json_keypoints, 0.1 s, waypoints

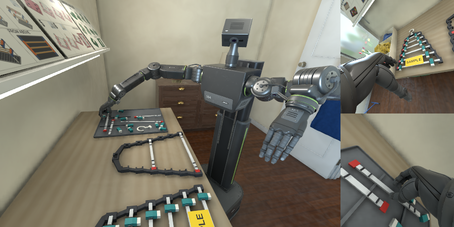R 625 -485 48, 0 0 -100, 92 -39 0, 20, tips 13 23 105, 20 55 106, 5 56 106, -8 34 55, -18 33 50. L 437 399 270, 0 0 -100, -100 0 0, 81, tips 13 10 103, 18 -89 104, 3 -90 105, -11 -90 102, -24 -88 86. Base. Camera 874 490 523, -57 -70 -42, -78 62 4
{"right": {"points": [625.5, -485.0, 167.6, 606.9, -477.2, 47.6, 644.0, -492.9, 47.6], "thumb": [12.9, 22.7, 104.6], "index": [19.8, 55.5, 105.8], "middle": [5.0, 55.7, 105.5], "ring": [-8.3, 34.3, 55.2], "little": [-17.7, 32.8, 49.8]}, "left": {"points": [437.2, 399.5, 389.7, 386.6, 399.4, 269.8, 487.2, 399.4, 269.6], "thumb": [12.6, 10.4, 103.3], "index": [17.7, -89.1, 104.2], "middle": [3.3, -89.6, 105.2], "ring": [-10.5, -90.1, 102.1], "little": [-23.7, -87.9, 85.7]}, "base": [0.0, 0.0, 0.000]}

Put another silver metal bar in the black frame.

{"right": {"points": [625.4, -483.8, 166.3, 607.2, -476.1, 46.3, 644.1, -492.2, 46.4], "thumb": [13.2, 23.2, 105.0], "middle": [5.0, 54.8, 105.5], "ring": [-8.3, 34.3, 55.3], "little": [-18.3, 32.9, 49.2]}, "left": {"points": [437.0, 399.4, 389.8, 386.5, 399.3, 269.8, 487.1, 399.3, 269.7]}}
